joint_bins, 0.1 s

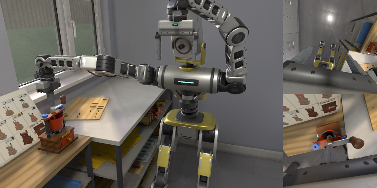R joints 113 16 92 66 67 92 8, 365 -601 227, 0 2 -100, -100 -1 0, 0. L joints 147 -3 -116 43 -32 115 -134, 401 18 486, 0 -1 -100, 0 -100 1, 110. Torso joints 359. Base. Camera 1157 189 624, -88 -35 -33, -36 93 -3

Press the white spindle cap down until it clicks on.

129 127 127 129 128 128 128 0 128 128 128 128 128 128 128 255 128 128 128 128
